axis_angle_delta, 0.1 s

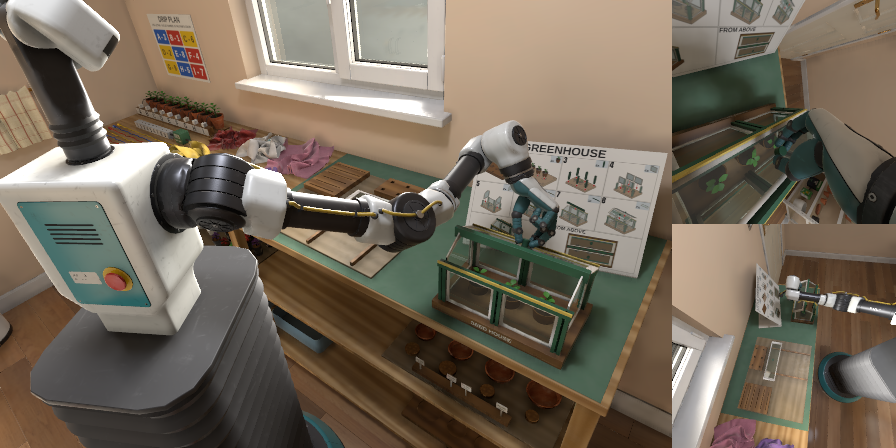R 296 -707 939, -47 25 -85, -7 -97 -25, 11, tips 15 33 124, 24 58 125, 7 60 126, -10 43 56, -22 42 51. Base. Camera -489 -500 1555, 79 22 -58, 18 -98 -13

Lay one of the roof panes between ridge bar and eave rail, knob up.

position: -0.1 0.0 -0.2; gripper: 3.3; thumb: 0.0 -1.1 0.0; index: 0.0 1.2 0.0; middle: 0.0 1.0 -0.1; ring: 0.0 -0.3 0.5; little: 0.0 -0.2 0.4
base: 0.0 0.0 0.0
